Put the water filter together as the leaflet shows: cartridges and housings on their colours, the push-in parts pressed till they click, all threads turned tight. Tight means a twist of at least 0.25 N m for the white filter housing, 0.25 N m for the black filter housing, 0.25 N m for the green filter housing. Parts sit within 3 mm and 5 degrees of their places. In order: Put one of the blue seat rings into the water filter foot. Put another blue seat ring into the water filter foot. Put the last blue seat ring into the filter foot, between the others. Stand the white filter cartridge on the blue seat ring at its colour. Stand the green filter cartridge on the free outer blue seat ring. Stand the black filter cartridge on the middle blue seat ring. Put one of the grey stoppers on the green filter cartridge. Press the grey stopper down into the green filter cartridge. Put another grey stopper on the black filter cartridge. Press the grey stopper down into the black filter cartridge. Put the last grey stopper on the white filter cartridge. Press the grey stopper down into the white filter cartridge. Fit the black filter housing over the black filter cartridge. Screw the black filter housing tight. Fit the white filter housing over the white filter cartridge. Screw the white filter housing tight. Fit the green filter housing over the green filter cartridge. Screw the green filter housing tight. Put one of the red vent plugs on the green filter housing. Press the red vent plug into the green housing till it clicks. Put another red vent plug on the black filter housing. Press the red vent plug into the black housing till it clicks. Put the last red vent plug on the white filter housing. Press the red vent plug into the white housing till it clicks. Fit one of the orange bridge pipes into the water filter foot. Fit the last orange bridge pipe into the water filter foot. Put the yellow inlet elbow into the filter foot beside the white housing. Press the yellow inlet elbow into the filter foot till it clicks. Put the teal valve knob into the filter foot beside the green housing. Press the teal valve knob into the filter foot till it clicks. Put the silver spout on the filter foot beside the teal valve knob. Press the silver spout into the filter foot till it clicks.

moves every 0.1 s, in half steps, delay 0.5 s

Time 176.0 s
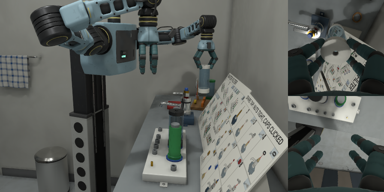C514 R504530457499600500507500400056t519464631i519536631m481536631r481464631e435498432 L577541570500600500599500512038t519526630i519472631m481472631r481527631e554506637

L436490389
L433494391
L428496392
L425500394
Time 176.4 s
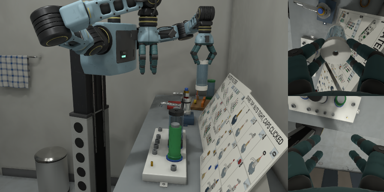C514 R504531456499600500507500400056t519464631i519536631m481536631r481464631e435498432 L570535552500600501599500512038t519526630i519472631m481472631r481527631e558499625

L424506397
L422512401
L423518405
L433524422
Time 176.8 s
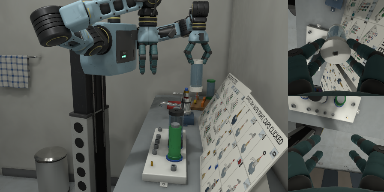C514 R504531456499600500507500400056t519464631i519536631m481536631r481464631e435498432 L557532529500600501599500512038t519526630i519472631m481472631r481527631e558494601

L450530443
L471522469
hold
hold
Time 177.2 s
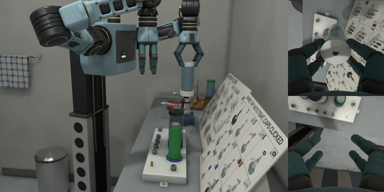C514 R504531456499600500507500400056t519464631i519536631m481536631r481464631e435498432 L543534510500600501599500512038t519526630i519472631m481472631r481527631e553493582

L500500503
hold
L498502501
L498512501498500501500
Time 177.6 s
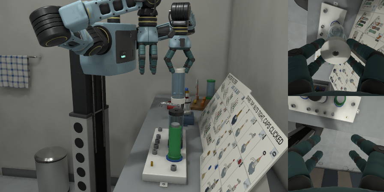C514 R504531456499600500507500400056t519464631i519536631m481536631r481464631e435498432 L535538500500600501599500512038t519526630i519472631m481472631r481527631e550494574

L498524501497500502500
L500530503
L500532503t499472489i501544476m501543476r501457476
L498540504i501544476m501543476r501457476
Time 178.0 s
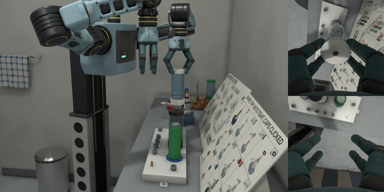C514 R504531456499600500507500400056t519464631i519536631m481536631r481464631e435498432 L535538500500600500599500512038t519526630i519472631m481472631r481527631e550494574

L497550502i501544475m501543476r501457476
L497562502i501544475m501543476r501457476
L500572503i501544475m501543476r501457476
L501576504i501544476m501543476r501457476
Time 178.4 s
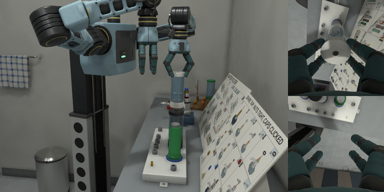C514 R504531456499600500507500400056t519464631i519536631m481536631r481464631e435498432 L535542499499600499599501512038t519526630i519472631m481472631r481527631e551496575

L498576504i501544476m501543476r501457476
L498568504i501544475m501543476r501457476
L498556504i501544475m501543476r501457476
L498540504i501544475m501543476r501457476
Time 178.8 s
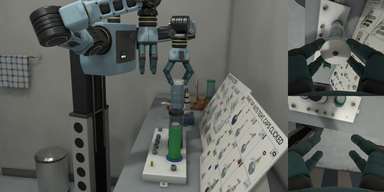C514 R504531456499600500507500400056t519464631i519536631m481536631r481464631e435498432 L535551499499600499599501512038t519526630i519472631m481472631r481527631e552500575

L498528504i502544475m502543476r502457476
L500520503i502544475m502543476r502457476
L500518503i502544475m502543476r502457476
Li502544475m502543476r502457476
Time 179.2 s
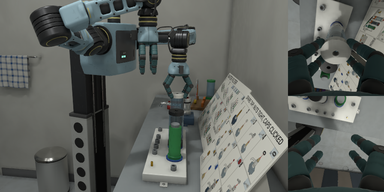C514 R504531456499600500507500400056t519464631i519536631m481536631r481464631e435498432 L535566499499600499599502512038t519526630i519472631m481472631r481527631e552507575

Li500544477m500543477r500457477
hold
hold
hold
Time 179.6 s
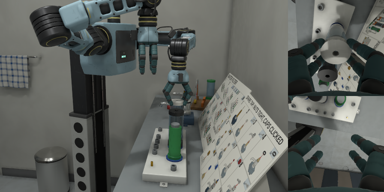C514 R504531456499600500507500400056t519464631i519536631m481536631r481464631e435498432 L535571499499600499599502512038t519526630i519472631m481472631r481527631e552509575

L497504500500516500500
L497504500500538500500
L497504500500574500500
L496504498500602500500
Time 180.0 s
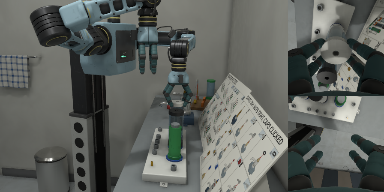C514 R504530457499600500507500400056t519464631i519536631m481536631r481464631e435498432 L535572500499600499599501512038t519527630i519472631m481473631r481527631e552510575

L496504498500620500500
L496504498500628500500
L496504498500630500500
L493504497500630500500
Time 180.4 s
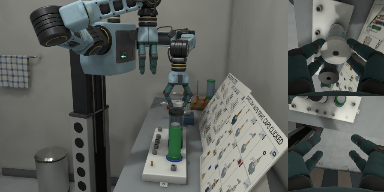C514 R504530457499600500507500400056t519464631i519536631m481536631r481464631e435498432 L535572500499600499600501503038t519527630i519472631m481473631r481527631e552510575

L493504497500630500500
L493504497500630500500
L492504499500630500500
L493504500500630500500
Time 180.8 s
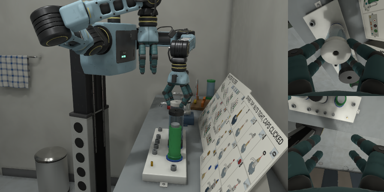C514 R504530457499600500507500400056t519464631i519536631m481536631r481464631e435498432 L535572500498600500580502440038t519527630i519472631m481473631r481527631e552510574

L493504500500630500500
L493504500500630500500
L493504500501630502500
L492504503501630502500
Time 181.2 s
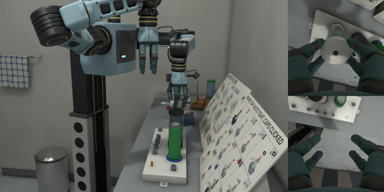C514 R504530457499600500507500400056t519464631i519536631m481536631r481464631e435498432 L535572500499600502513502401038t519526630i519472631m481473631r481527631e551510573

L492504503501630502500
L494504502500630500500
L494502502500630500500
L495502503500630500500
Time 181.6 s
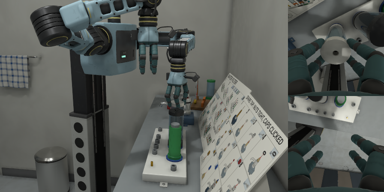C514 R504530457499600500507500400056t519464631i519536631m481536631r481464631e435498432 L535572500501600502438502422038t519526630i519472631m481472631r481527631e551510573

L495504503501630502500
L495502503501630502500
L495502503500630500500
L497502502500622500500
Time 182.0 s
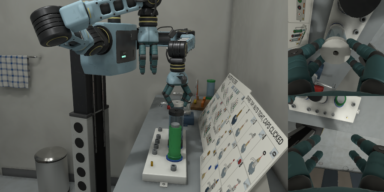C514 R504531456499600500507500400056t519464631i519536631m481536631r481464631e435498432 L535572500502600501400502500038t519526630i519472631m481472631r481527631e552510574

L497502502500586500500
hold
hold
hold
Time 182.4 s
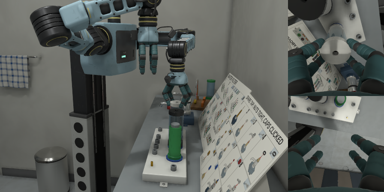C514 R504531456499600500507500400056t519464631i519536631m481536631r481464631e435498432 L535572500502600499430502572038t519526630i519472631m481472631r481527631e552510575

hold
Lt500485496i500525492m500524492r500476492
L495502503500498500500t500499500i500501500m500499500r500501500
L496502501501490502500t500502500i500498500m500498500r500502500
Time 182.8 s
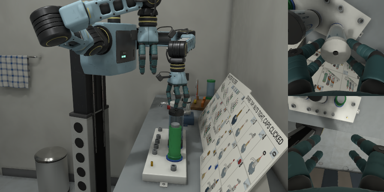C514 R504530456499600500507500400056t519464631i519536631m481536631r481464631e435498432 L535573500502600498470502595038t519526630i519472631m481472631r481527631e552510575

L494500499502474503500t500504500i500496500m500497500r500504500
L496500498502440503500t500507500i500494500m500494500r500507500
L497500500501408502500t499508501i500493500m500493500r500508500
L498498501501386502500t499505501i500496500r500507500
L498498504500380500500m500498500r500503500
L499498506500378500500r500499500
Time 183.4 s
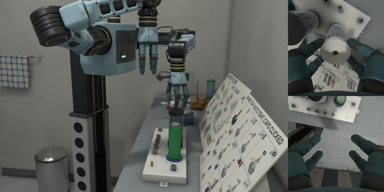C514 R504530456499600500507500400056t519464631i519536631m481536631r481464631e435498432 L535573500501600499468502595042t520528630i519470631m481470631r481529631e552510575

L501498504499378498500r500499500
L500498503500378500500r500499500
L500500503500378500500
L498500504500378500500
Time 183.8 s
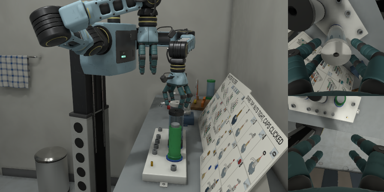C514 R504531456499600500507500400056t519464631i519536631m481536631r481464631e435498432 L534573499500600500422499562056t519536631i519464631m481463631r481537631e552510574

L498500504499378498500
L498498504499378498500
L500498503499378498500
L500498503500378500500
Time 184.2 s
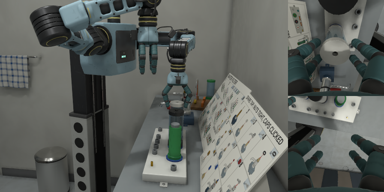C514 R504530456499600500507500400056t519464631i519536631m481536631r481464631e435498432 L535573499500600500400500501056t519536631i519464631m481463631r481537631e552510574

L500500503500376500500
L497500502500376500500
L497500502500378500500
L498498504500378500500
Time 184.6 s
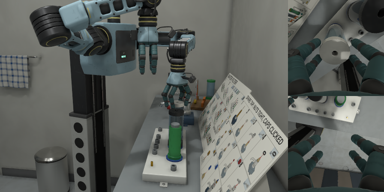C514 R504531456499600500507500400056t519464631i519536631m481536631r481464631e435498432 L534573500500600500427500431056t519536631i519464631m481463631r481537631e552510574

L500498503500378500500
L500498503500378500500
L500500503500378500500
L500500503500378500500
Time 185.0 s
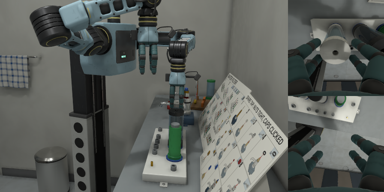C514 R504531456499600500507500400056t519464631i519536631m481536631r481464631e435498432 L535573499500600500495500400056t519536631i519464631m481463631r481537631e552510574

L500500503500378500500
L498498504500378500500
L498498504500378500500
L498498504500378500500
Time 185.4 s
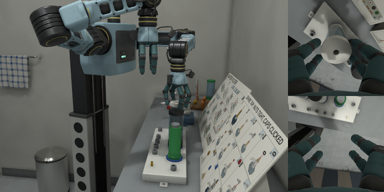C514 R504531456499600500507500400056t519464631i519536631m481536631r481464631e435498432 L534573499500600500572500431056t519536631i519464631m481463631r481537631e552510574

L500500503500384500500
L498500501500420500500
L498500501500460500500
hold
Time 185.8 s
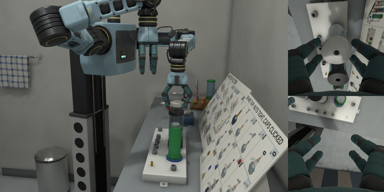C514 R504531456499600500507500400056t519464631i519536631m481536631r481464631e435498432 L535573499500600500600500490056t519536631i519464631m481463631r481537631e552510574

hold
hold
hold
hold
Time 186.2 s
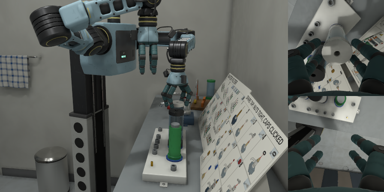C514 R504531456499600500507500400056t519464631i519536631m481536631r481464631e435498432 L534573499500600500582500558056t519536631i519464631m481463631r481537631e552510574

L499498506
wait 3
Lt500494500i500506500m500506500r500494500
L500500503500502500500t500488500i500512500m500512500r500488500
L500500503500504500500t500488500i500512500m500512500r500488500
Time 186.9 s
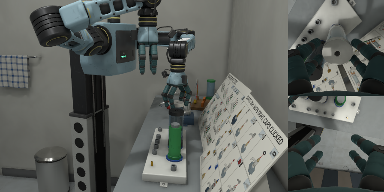C514 R504531456499600500507500400056t519464631i519536631m481536631r481464631e435498432 L534573499500600500580500560056t519536631i519464631m481463631r481537631e552510574

L500500503500508500500t500499500i500501500m500501500r500499500
L497498502500520500500t500497498i500506498m500506498r500493498
L497500502500538500500t500491497i500514496m500515496r500485496
L498500501500562500500t500487497i500518495m500519495r500480495
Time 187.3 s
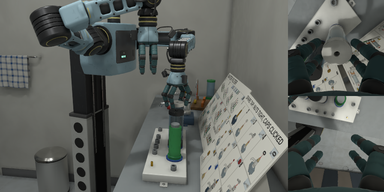C514 R504531456499600500507500400056t519464631i519536631m481536631r481464631e435498432 L534573500500600500580500560051t519533631i519466631m481466631r481534631e552510574

L500498503500582500500
L497498502500600500500
L497498502500612500500
L497498502498620501500
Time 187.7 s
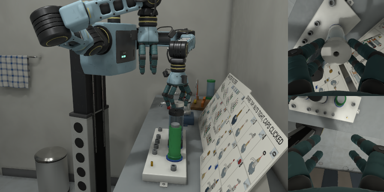C514 R504531456499600500507500400056t519464631i519536631m481536631r481464631e435498432 L535573500500600501587500550041t519529630i519472631m481471631r481530631e552510574

L497500502498622501500
L497500502500624500500
L496500501500624500500
L496500501500622500500
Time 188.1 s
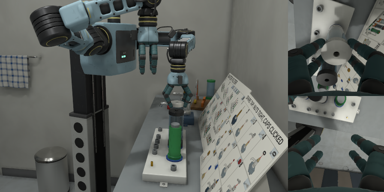C514 R504530456499600500507500400056t519464631i519536631m481536631r481464631e435498432 L535573500500600501600500504040t519528630i519473631m481471631r481530631e552510574

L496500501500622500500
L496500501500622500500
L496500501500624500500
L496500501500624500500
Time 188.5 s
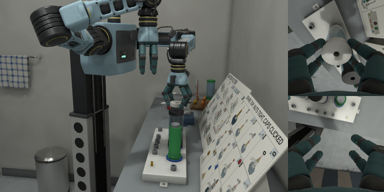C514 R504530456499600500507500400056t519464631i519536631m481536631r481464631e435498432 L535573500500600500575500434040t519528630i519472631m481471631r481530631e552510574

L494500502500622500500
L495500503501622502500
L495500503501622502500
L495500503501624502500
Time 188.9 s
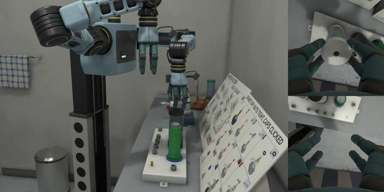C514 R504531456499600500507500400056t519464631i519536631m481536631r481464631e435498432 L535573500500600500509500400040t519528630i519472631m481471631r481529631e552510574

L495500503498624501500
L495500503498622501500
L495500503500622500500
L495500503500622500500
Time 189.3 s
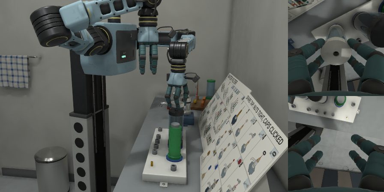C514 R504531456499600500507500400056t519464631i519536631m481536631r481464631e435498432 L535573500500600500438500422040t519528630i519472631m481471631r481529631e552510574

L495500503500624500500
L495500503501624502500t499491498i501518495m501519495r501483495
L497500502500622500500
L497500502500622500500
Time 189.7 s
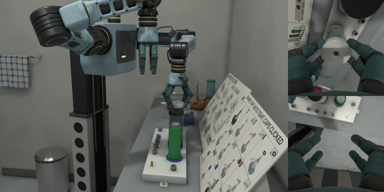C514 R504531456499600500507500400056t519464631i519536631m481536631r481464631e435498432 L535573500500600500400500496040t519528630i519472631m481471631r481529631e552511574

L498500504500616500500
L498500504500580500500
L498500504500540500500
hold
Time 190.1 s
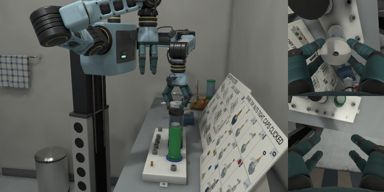C514 R504531456499600500507500400056t519464631i519536631m481536631r481464631e435498432 L535573500500600500419500559040t519528630i519472631m481471631r481529631e552511574

hold
hold
Lt500493499i501513497m501514497r501487497
L497500502500498500500t500498499i500505499m500505499r500496499
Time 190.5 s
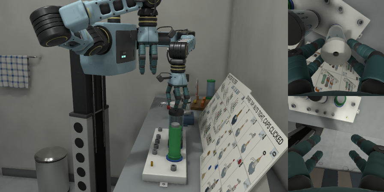C514 R504531456499600500507500400056t519464631i519536631m481536631r481464631e435498432 L535574500500600500468500595040t519528630i519472631m481471631r481529631e552511574

L497498502500488500500t500501500i500499500m500499500r500501500
L497498502500474500500t500503500i500497500m500497500r500503500
L498498504500440500500t500505500i500495500m500495500r500505500
L498498504500408500500t500507500i500493500m500494500r500506500
L500498503500386500500t500505500
L500498503500380500500i500497500m500498500r500502500
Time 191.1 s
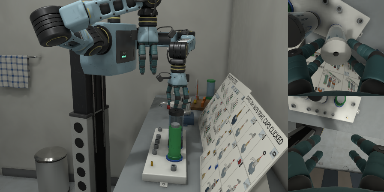C514 R504531456499600500507500400056t519464631i519536631m481536631r481464631e435498432 L535574500500600500470500595041t519529630i519471631m481470631r481530631e552511574

L500498503500378500500
L500500503500378500500
L500500503499378498500
L498498504499378498500
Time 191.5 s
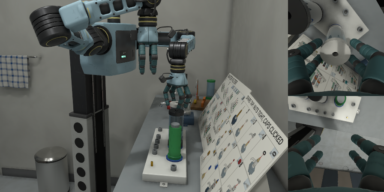C514 R504530456499600500507500400056t519464631i519536631m481536631r481464631e435498432 L534573500500600500428500569054t519535630i519465631m481464631r481535631e552511574

L498498504500378500500
L500498503500376500500
L500500503500376500500
L500500503500378500500
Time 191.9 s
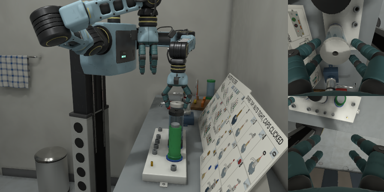C514 R504531456499600500507500400056t519464631i519536631m481536631r481464631e435498432 L535573500499600500401499510055t519536630i519464631m481463631r481536631e552511574

L498498504499378498500
L498498504499378498500
L497498502500378500500
L498500501500378500500
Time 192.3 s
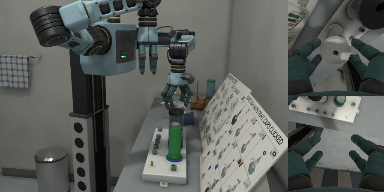C514 R504531456499600500507500400056t519464631i519536631m481536631r481464631e435498432 L535573500499600500421500438055t519536630i519464631m481463631r481536631e552511574

L498500501500378500500
L500500503500378500500
L500498503500378500500e500490500
L500498503500378500500
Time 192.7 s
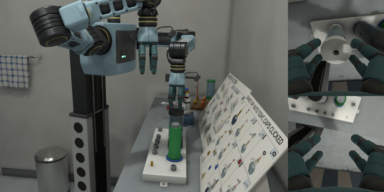C514 R504531456499600500507500400056t519464631i519536631m481536631r481464631e435498432 L535573500500600499486499401055t519536630i519464631m481463631r481536631e552511575

L498498504500378500500
L498498504500378500500
L500498503500378500500
L500500503500376500500
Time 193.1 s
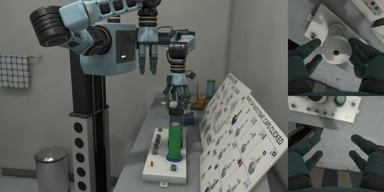C514 R504531456499600500507500400056t519464631i519536631m481536631r481464631e435498432 L535573500500600500565500424055t519536630i519464631m481463631r481536631e552510574

L500500503500376500500
L500500503500384500500
L500498503500420500500
hold
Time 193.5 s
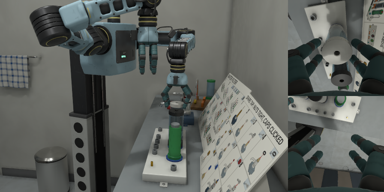C514 R504531456499600500507500400056t519464631i519536631m481536631r481464631e435498432 L535573500500600500598500481055t519536630i519464631m481463631r481536631e552509574

hold
hold
hold
Lt500488500i500512500m500512500r500488500
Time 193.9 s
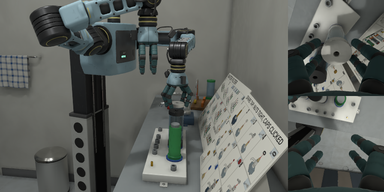C514 R504531456499600500507500400056t519464631i519536631m481536631r481464631e435498432 L535573500500600500583500556055t519536630i519464631m481463631r481536631e552509574

L497500502500502500500
L497500502500504500500t500488500i500512500m500512500r500488500
L497498502500508500500t500499499i500502499m500502499r500496499
L497500502499522498500t500494498i500510497m500510497r500488497
L497500502500538500500t500489497i500518495m500518495r500481495
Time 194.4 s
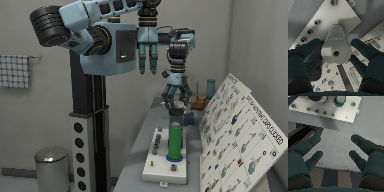C514 R504531456499600500507500400056t519464631i519536631m481536631r481464631e435498432 L535573500500600500580500560055t519536630i519464631m481464631r481536631e552509574

L497500502500560500500t500488497i500519495m500518495r500479494
L497498502500582500500i500517495
L497498502500602500500
L498500501498614501500
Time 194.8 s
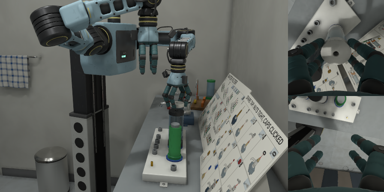C514 R504531456499600500507500400056t519464631i519536631m481536631r481464631e435498432 L535573500500600500582500557043t519529631i519470631m481470631r481531631e552509574

L497500502500620500500
L497500502500622500500
L496500501500624500500
L496500501500624500500
